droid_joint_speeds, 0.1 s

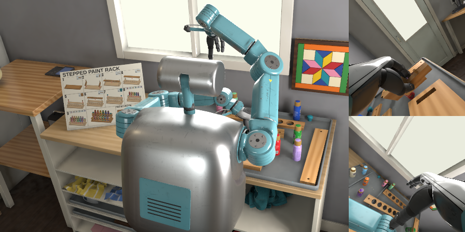R joints 132 -3 -59 70 69 -115 66, 509 41 435, 0 0 -100, 100 0 0, 96, tips 15 -12 123, 23 106 124, 6 106 125. L joints 89 11 -80 97 90 -44 -12, 426 -162 121, -9 -31 -95, 2 95 -32, 8, tips 15 -35 124, 24 -58 125, 7 -57 125. Torso joints 177. Base. Camera -887 -479 1082, 75 40 -53, 41 -91 -10

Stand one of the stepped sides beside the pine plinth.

[0.00, 0.00, 0.00, 0.00, 0.00, 0.00, 0.00, 0.00, 0.000, 0.000, 0.000, 0.000, 0.000, 0.000, 0.000, 0.000, 0.000, -0.21, 0.00, -0.09, -0.08, -0.10, 0.11, -0.16, 1.00, 0.000, 0.000, 0.000, 0.000, 0.000, 0.000, 0.000, 0.000, 0.000, 0.000, 0.000, 0.000, 0.00]
